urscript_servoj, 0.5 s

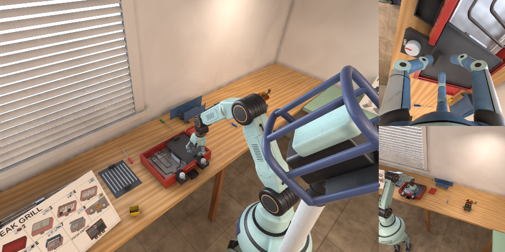R joints 31 29 105 6 34 -11, 450 -262 118, 13 -5 -99, 90 -42 14, 40, tips 0 -28 146, 24 14 147, -24 14 147. Torso joints 317. Base. Camera 146 647 1103, 28 -72 -64, -92 -39 4
servoj([0.5355, 0.5054, 1.8382, 0.1079, 0.5970, -0.1835])
rq_move(183)
set_thumb([0.000, -0.028, 0.146])
set_index([0.024, 0.014, 0.147])
set_middle([-0.024, 0.014, 0.147])
set_torso([0.317])
set_base([0.000, 0.000, 0.0000])

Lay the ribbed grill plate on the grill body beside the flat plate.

servoj([0.3074, 0.4604, 1.8888, 0.0375, 0.3763, 0.0578])
set_middle([-0.025, 0.014, 0.147])
